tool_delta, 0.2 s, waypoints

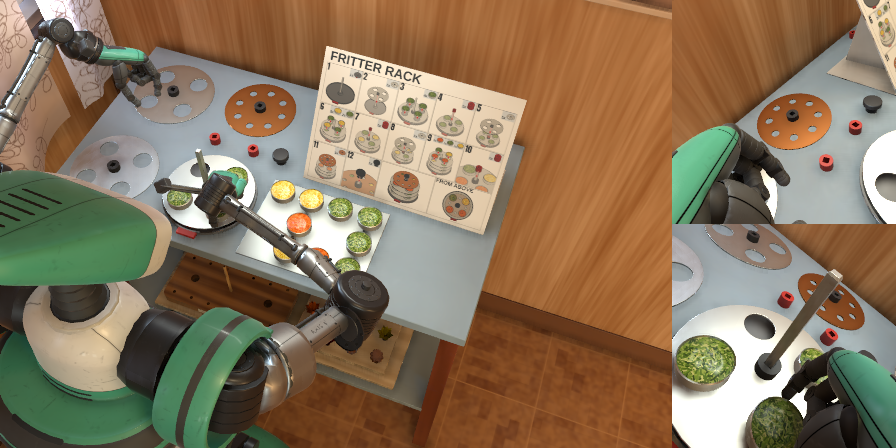R -266 1174 847, -16 99 2, 10 0 100, 40, tips 15 8 124, 15 83 126, 6 45 64, -10 42 57, -22 41 52. L -425 1059 1067, 26 91 -31, -77 0 -63, 20, tips 15 -22 124, 15 -71 126, 6 -44 75, -10 -40 67, -21 -39 60. Base. Camera 1213, -1 83 56, 100 1 0

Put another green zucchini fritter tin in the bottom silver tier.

R498500498500500500501t500499500i500502500m500498507r500499506l501498504 L503500501500500499501t500502500i500498500m500500500r500500499l500500500 B500500500
